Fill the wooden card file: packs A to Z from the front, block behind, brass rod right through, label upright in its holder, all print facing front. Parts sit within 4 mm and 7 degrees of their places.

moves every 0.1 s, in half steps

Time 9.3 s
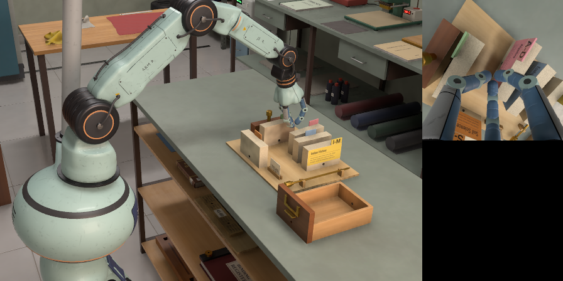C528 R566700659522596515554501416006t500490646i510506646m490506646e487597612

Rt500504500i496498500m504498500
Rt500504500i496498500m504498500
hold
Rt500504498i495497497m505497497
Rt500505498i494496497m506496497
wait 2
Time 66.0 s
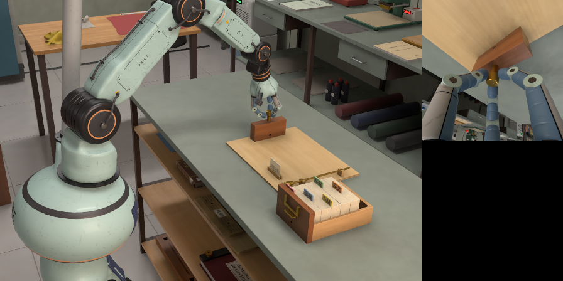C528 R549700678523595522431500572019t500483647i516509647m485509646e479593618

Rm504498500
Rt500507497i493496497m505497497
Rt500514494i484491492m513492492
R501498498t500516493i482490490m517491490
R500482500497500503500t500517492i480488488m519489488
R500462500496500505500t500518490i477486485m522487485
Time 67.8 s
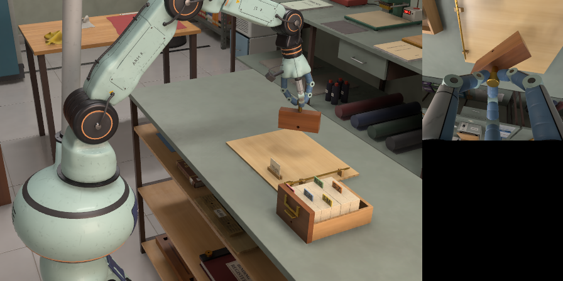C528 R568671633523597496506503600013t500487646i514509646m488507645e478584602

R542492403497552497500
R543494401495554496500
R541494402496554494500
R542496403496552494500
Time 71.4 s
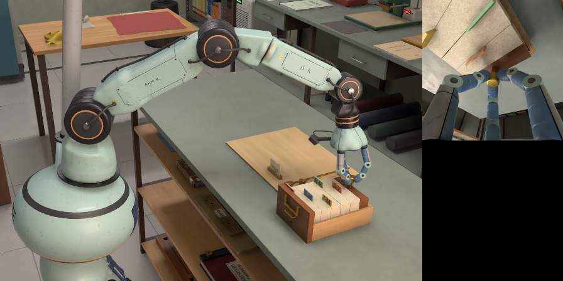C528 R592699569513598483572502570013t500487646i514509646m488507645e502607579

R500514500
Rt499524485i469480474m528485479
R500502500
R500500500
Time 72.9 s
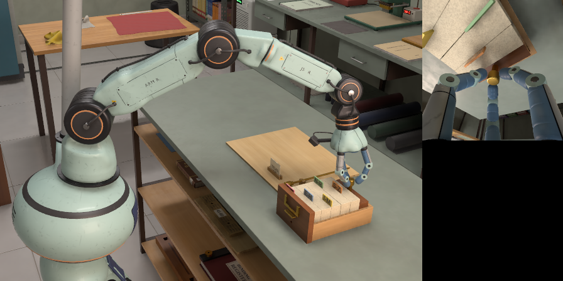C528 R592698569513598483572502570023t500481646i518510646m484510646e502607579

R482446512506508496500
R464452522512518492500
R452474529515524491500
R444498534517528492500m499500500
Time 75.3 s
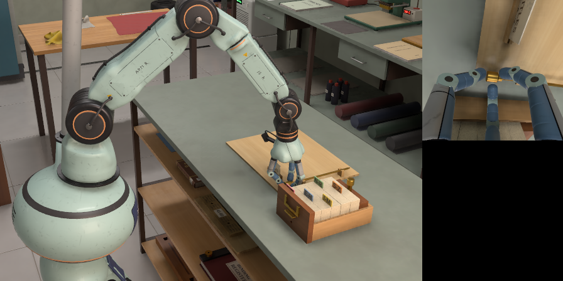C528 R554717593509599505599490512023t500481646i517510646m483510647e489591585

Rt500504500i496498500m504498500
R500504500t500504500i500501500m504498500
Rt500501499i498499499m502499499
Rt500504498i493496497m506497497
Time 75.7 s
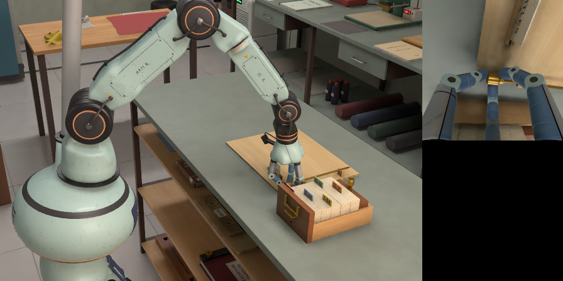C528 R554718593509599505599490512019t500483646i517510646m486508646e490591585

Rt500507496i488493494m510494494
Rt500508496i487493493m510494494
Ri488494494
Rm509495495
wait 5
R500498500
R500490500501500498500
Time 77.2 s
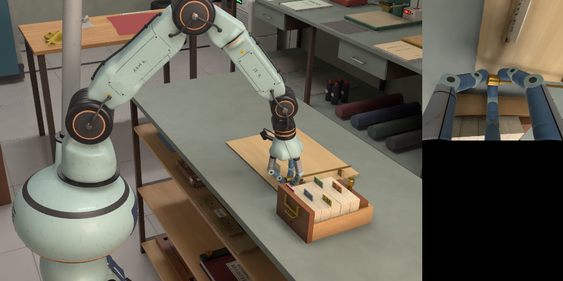C528 R554714593513599506598486512016t500484645i515509646m487507645e487588585

R500494500501500498500t500509496i485490491m513494493
Rt500510495i483489490m514493492
hold
R500496500
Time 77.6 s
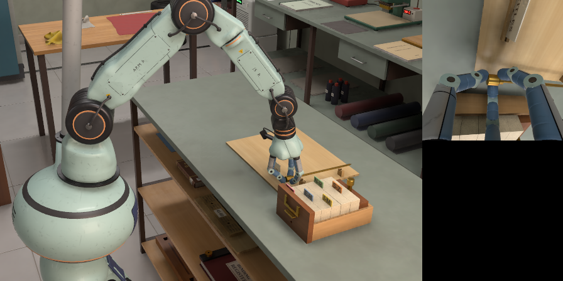C528 R554713594513599506598486512016t500484645i515509646m488507645e487588585

R498480504501500498500
R491462505
R468452499502498496500
R444454489502496496500
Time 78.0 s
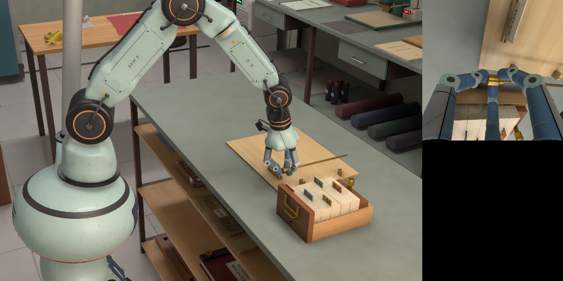C528 R549705594516598507598483512016t500484645i515509646m488507645e481583584

R423472475501496498500
R412490466500494500500
R411500459499494502500
R411504455499494502500
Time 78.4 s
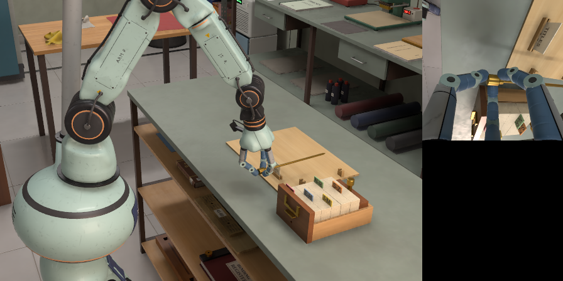C528 R531703586516598508597483516016t500484645i515509646m488507645e469574581

R413508449499494502500
R417512444499494502500
R422514440500494500500
R426518435500492500500
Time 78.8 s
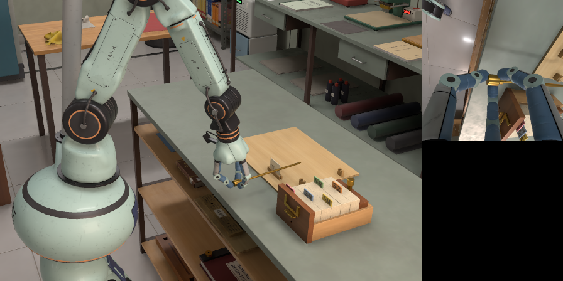C528 R513706574516598509596483521016t500484645i515509646m488507645e461569577

R431520428499492502500t500510496m514494493
R434524426499494502500
R437526424499494502500
R436526422499494502500
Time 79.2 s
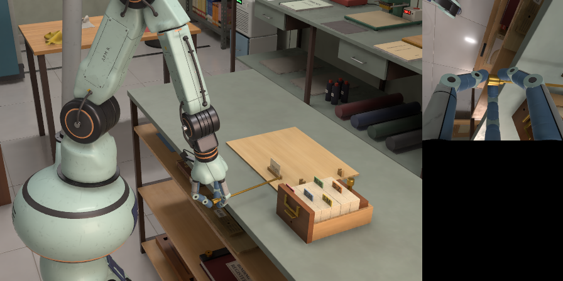C528 R498711558514598510595483526016t500484645i515509646m488508645e459569570

R444526419497496501500
R455526417
R475524422497504501500
R493520425499510502500i483489489
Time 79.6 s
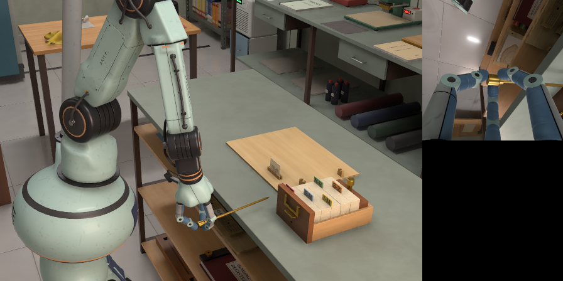C528 R490716541514599510596484524016t500484645i515509646m488508645e462572559

R511518429500514500500
R522516433498516499500
R523512447497514501500
R519508460498510499500
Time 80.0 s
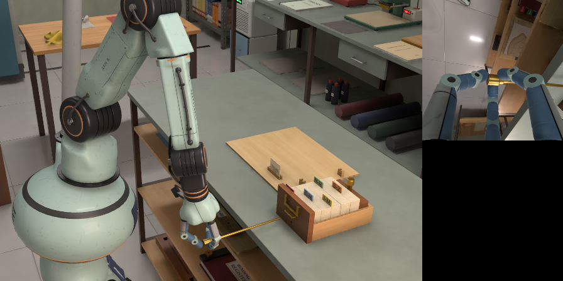C528 R494719528515599508598484514016t500484645i515508646m488508645e465576550

R511502479500506500500
hold
R500500500498500499500
hold
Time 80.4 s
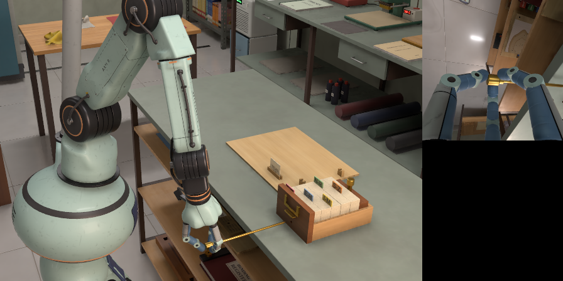C528 R495719526515599507598484513016t500484645i515508646m488508645e466577549

hold
R506498502
R511498505499502502500
R513498506
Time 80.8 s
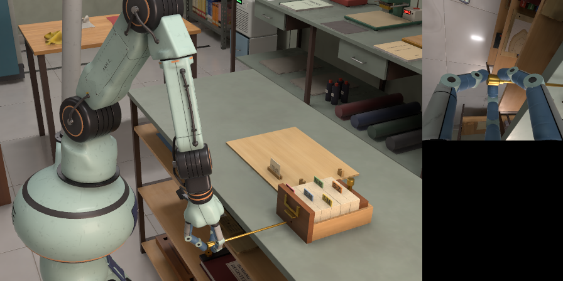C528 R496719527514599507598485512016t500484645i515508646m488508645e467577549

R511498505
hold
hold
hold
R502500501
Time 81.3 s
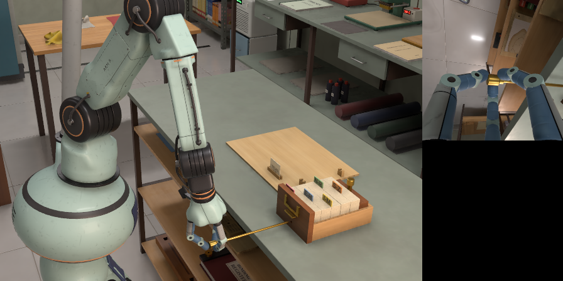C528 R498719527514599506598485512016t500484645i515508646m488508645e467577550

R506502501m514495493
R508502501
R507500503
R507500503
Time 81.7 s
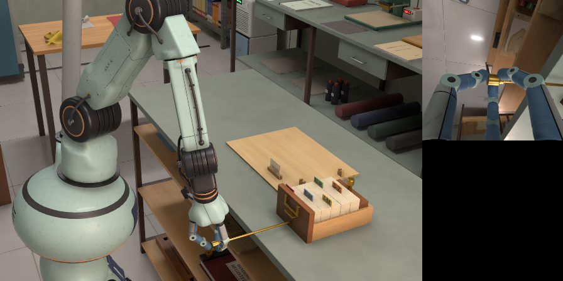C528 R499719527514599506598485512016t500484645i515508646m488508645e468578550

R507500503
R509498504
R509498504
R509500504i482489488
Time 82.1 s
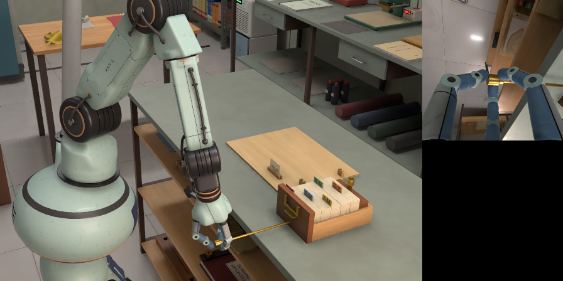C528 R501719528514599506598485512016t500484645i515509646m488508645e469578551

R509500504
hold
R502498501
hold
hold
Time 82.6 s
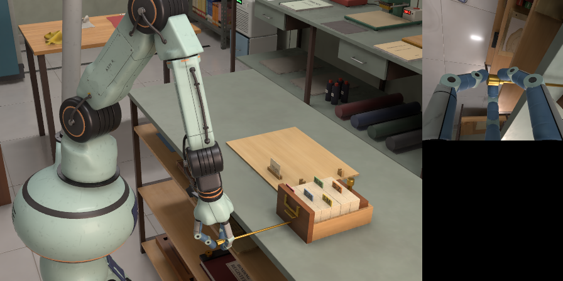C528 R502719529514599506598485512016t500484645i515509646m488508645e469578551

R515498506
R529498515
R536500518
R538498519
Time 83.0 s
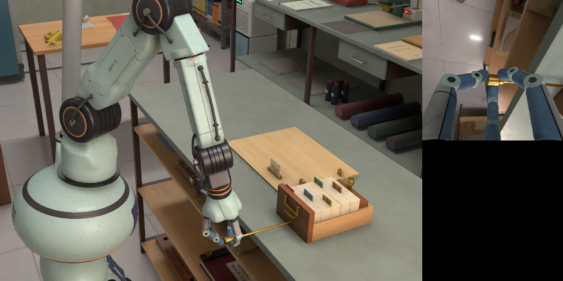C528 R508719532514599506598485512016t500484645i515509646m488508645e471579553

R543498521
R551498524
R553500523
R555500524
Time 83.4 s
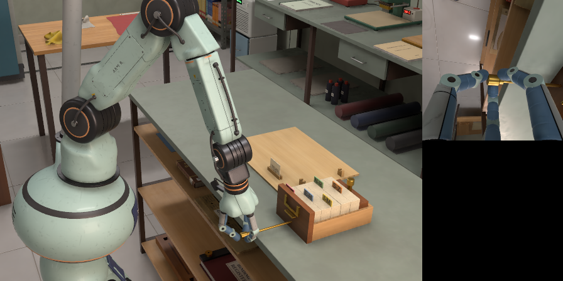C528 R519719536514599506598485512016t500484645i515509646m488508645e475581556

R555498524
R554498526
R554500526
R552500525
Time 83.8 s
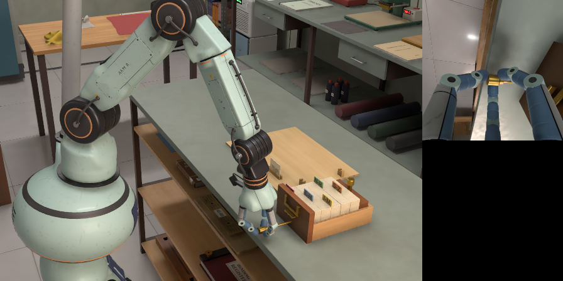C528 R531719542514599506598486512016t500484645i515509646m488508645e480584559

R546500520
R535500515t501507497i486491492m510496495
R518498508t500502499i495497498m504499499
R507498503500500500500t500499500i501501500m499501500
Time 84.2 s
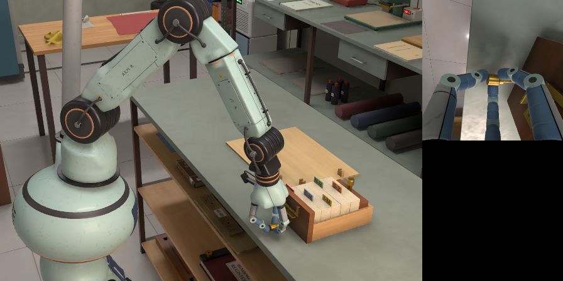C528 R537719544514599506598485512017t500484645i516509646m487508646e483586561

Rt500497500i503502500m497502500
Rt500497500
R498500499
Rt500498500m497501500
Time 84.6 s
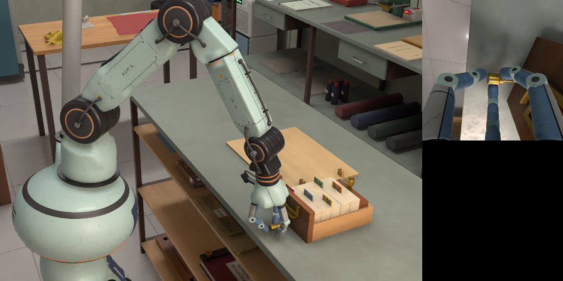C528 R537719544514599506598486512023t500481645i518511646m485510646e483586561

Rt500498500m497501500
Rt500498501m497501501
R498494499499494497500t500498501i501501501
R495488496501486494500m498501501
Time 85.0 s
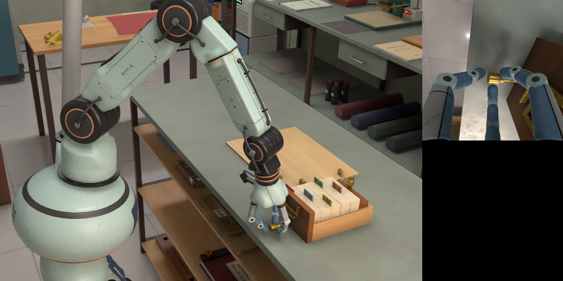C528 R537718544515599507598484515027t500478646i519511646m482511647e483586561

R484488487499480493500
R472494479499478493500
R466502472499480493500
R472506470501486494500
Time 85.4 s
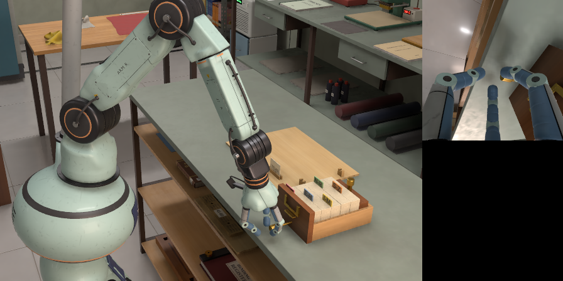C528 R531718539519598508593479529029t500478646i520512647m481511647e479583558

R494508478499492497500
R517510490
R533508505500500500500
R537504514
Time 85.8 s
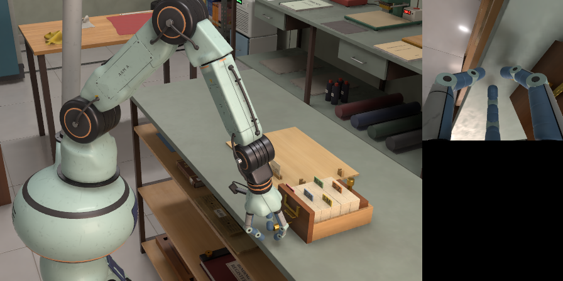C528 R535719538520598509592478531029t500478646i520511647m481511647e481585556

R535500515
R527500514
R519500511
R515500506
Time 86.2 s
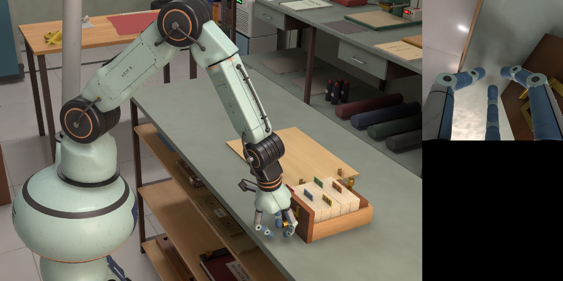C528 R541719541520598509592478531029t500478646i520511647m481511647e484587558

R509500504
R504500502
Ri500502500
hold
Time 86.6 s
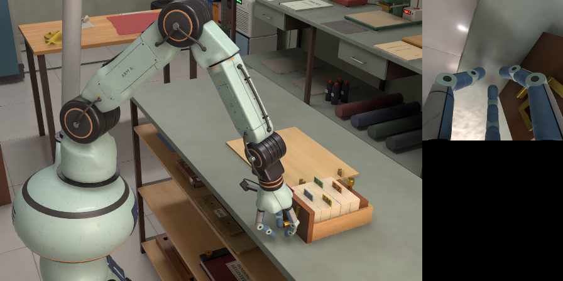C528 R541719541520598509592478531028t500478646i519509646m481511647e484588558

R498496499i500503500
R486482496
R474468500t500504500i497500500m504498500
R465462531500498500500t500503499i495497498m505497498
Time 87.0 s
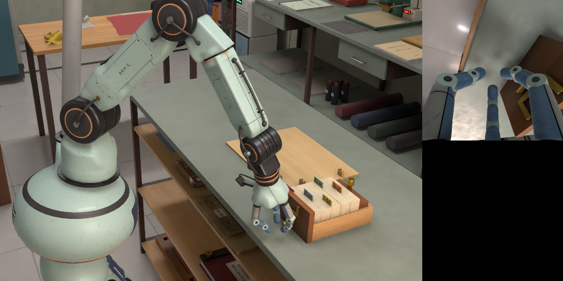C528 R538714542520598509592478531025t500480646i518511646m482511647e481584559

R460462566t500503500i497497500m503498500
R462462588500498500500t500504499i495496498m506496498
R465464596501496498500t500501501i500500501m500500501
R476466601501496498500t500504499i495497498m506497498
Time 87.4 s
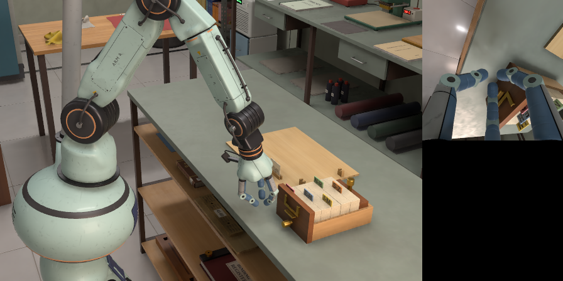C528 R530707561521597509591477534017t500483646i514508646m486508646e471575569

R490470603501498498500t500499501i502501501m498501501
R518474599499498497500
R543480597498496495500
R559484591i501501501
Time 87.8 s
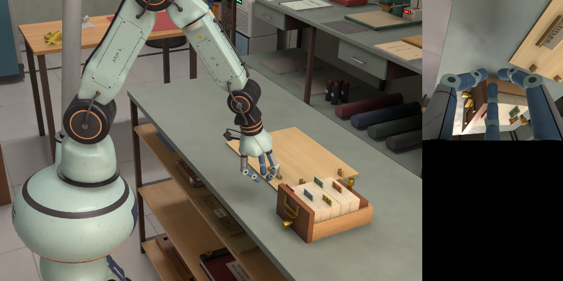C528 R535701582524597507590475536019t500482647i515509646m485509647e466572578

R559488589500496496500
R548488595501496498500
R532488601504496502500
R520498600504496502500
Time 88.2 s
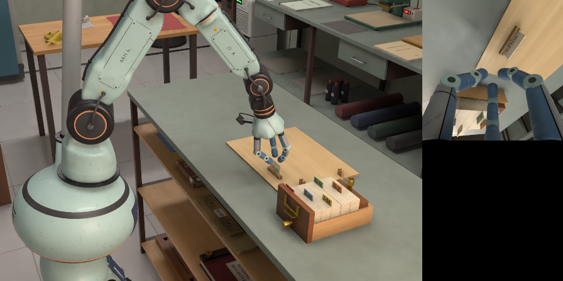C528 R544699603524597509589475538019t500482647i515509647m485509647e470575586

R515512590504496502500
R515520565
R514522543
R508516521503500499500
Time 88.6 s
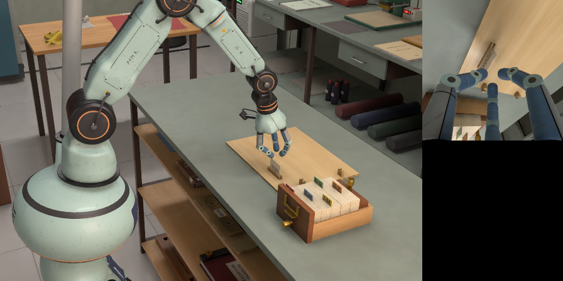C528 R548703615523597510589475539019t500482647i515509647m485509647e475579592

hold
hold
hold
R498512499
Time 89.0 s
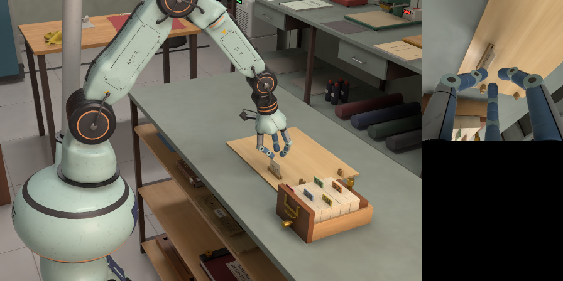C528 R548704615523597510588474539019t500482647i515509647m485509647e476580592

R499524497
R499526497
R498524499t500505500i496497500m504498500
R500524500
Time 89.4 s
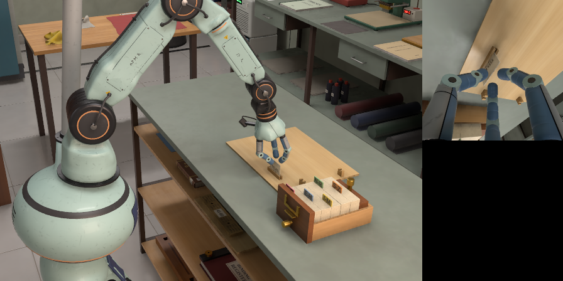C528 R547709615523597510588474539016t500485647i514508647m486508647e479582593

R500522500t500505500i495497500m505497500
R500512500t500505500i495497500m505497500
Rt500505500i495497500m505497500
Rt500505500i495497500m505497500
